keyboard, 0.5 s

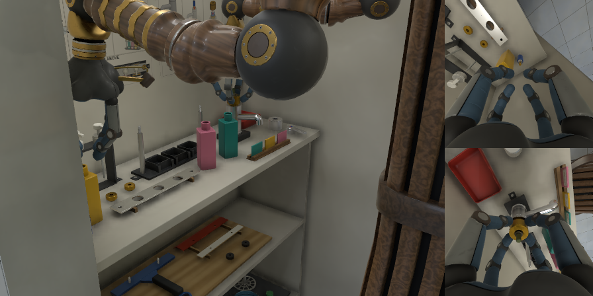R 36 359 1365, 0 100 0, -29 0 -96, 42, tips 0 -31 177, 30 1 178, 0 31 178, -32 0 178. L -270 308 786, -13 99 -2, 87 10 -49, 35, tips 0 27 179, 27 0 179, 0 -27 179, -27 0 179. Base. Camera 1354, 0 37 93, 100 1 0

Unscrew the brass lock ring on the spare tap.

R> a1 f1 e48 z11 thumb 0 -2 1 index 3 -1 0 middle 0 5 1 ring -3 0 0 L> x1
